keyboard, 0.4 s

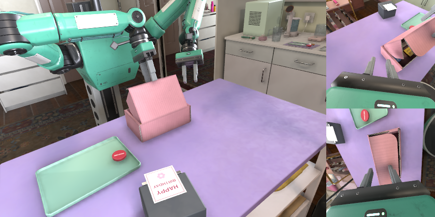R -71 286 733, 20 93 -32, -48 38 79, 46. L 82 336 814, -7 66 -75, -97 14 21, 32. Base. Camera 1276, -4 49 87, 100 8 0

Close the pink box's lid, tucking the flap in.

L> d13 r1 s18 i5 e7 l1 z7
